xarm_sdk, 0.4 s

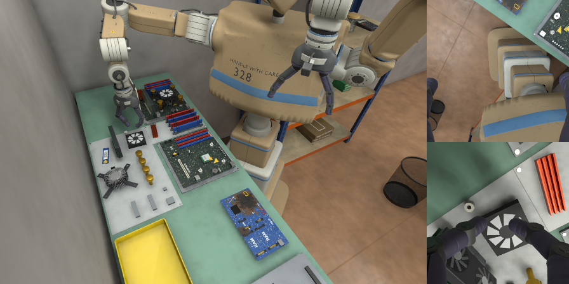R 313 -427 58, 0 0 -100, -33 94 0, 23, tips 0 -20 146, 0 19 146. L 279 152 352, 0 0 -100, 0 -100 0, 126, tips 0 75 146, 0 -74 147. Base. Camera 846 180 719, -64 -30 -71, -45 89 3
right.set_servo_cartesian([312.7, -427.5, 57.6, 179.8, -0.2, -160.4])
right.set_gripper_position(154)
right.move_thumb(0.0, -20.1, 146.2)
right.move_index(0.0, 19.3, 146.3)
left.set_servo_cartesian([278.6, 152.5, 352.4, -179.9, 0.1, -0.1])
left.set_gripper_position(850)
left.move_thumb(0.0, 74.6, 146.0)
left.move_index(0.0, -74.0, 146.6)
base.move(0.0, 0.0, 0.0)

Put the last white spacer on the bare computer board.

right.set_servo_cartesian([320.8, -456.8, 47.9, 179.8, 0.0, -152.9])
right.set_gripper_position(157)
right.move_thumb(0.0, -20.3, 146.2)
right.move_index(0.0, 19.7, 147.1)
left.set_servo_cartesian([278.6, 152.4, 352.4, -179.9, 0.1, 0.0])
base.move(-0.1, -0.1, 0.0)
